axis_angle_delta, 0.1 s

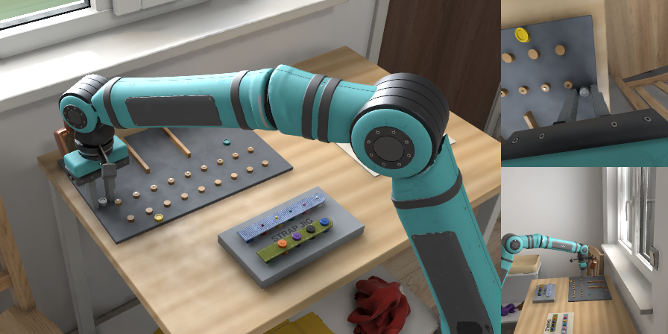R 865 175 22, 0 0 -100, 24 97 0, 25. Base. Camera 91 809 923, 43 -64 -64, -81 -59 4

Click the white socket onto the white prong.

position: 0.1 0.0 0.0; gripper: 0.0
base: 0.0 0.0 0.0
